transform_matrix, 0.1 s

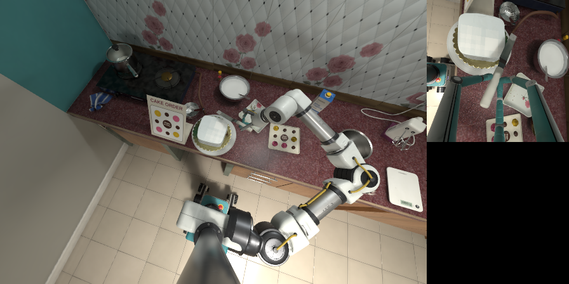R 535 -14 216, 19 37 -91, 90 -43 2, 11, tips 0 -20 199, 4 7 199, -2 7 198. Base. Camera 114 9 959, 34 12 -93, 32 -95 -1
matrix: 0.382 0.904 0.192 0.535 0.824 -0.427 0.372 -0.014 0.419 0.016 -0.908 0.216; gripper: 0.011; thumb: 0.000 -0.020 0.199; index: 0.004 0.007 0.199; middle: -0.002 0.007 0.198
base: 0.000 0.000 0.000

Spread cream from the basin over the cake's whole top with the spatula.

matrix: 0.620 0.722 0.307 0.569 0.659 -0.692 0.294 0.025 0.425 0.020 -0.905 0.221; gripper: 0.074; thumb: 0.000 0.027 0.178; index: -0.044 -0.025 0.162; middle: 0.044 -0.025 0.162
